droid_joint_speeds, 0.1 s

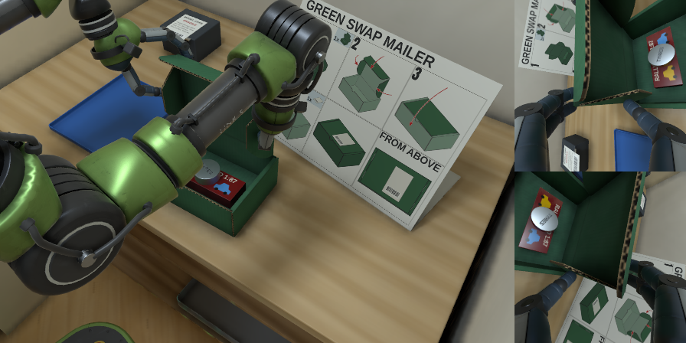R joints -4 11 92 9 -105 -40, 581 -93 200, 40 57 -71, 57 46 68, 68, tips 0 -43 145, 12 42 147, -12 41 147. L joints -6 -4 107 18 -98 -2, 530 105 199, 67 -34 -66, -72 -7 -69, 65, tips 0 42 145, 12 -40 146, -12 -41 147. Torso joints 840. Base. Camera 164 -521 724, 45 48 -75, 73 -68 0

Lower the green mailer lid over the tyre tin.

[-0.10, -0.16, 0.15, -0.30, 0.22, -0.48, 0.45, 0.000, -0.027, -0.001, 0.000, 0.041, 0.001, 0.000, 0.037, 0.000, -0.31, 0.21, -0.12, -0.58, -0.37, -0.32, 0.42, 0.000, 0.041, 0.000, 0.000, -0.048, 0.000, 0.000, -0.037, 0.000, 0.000, 0.000, 0.000, 0.00]
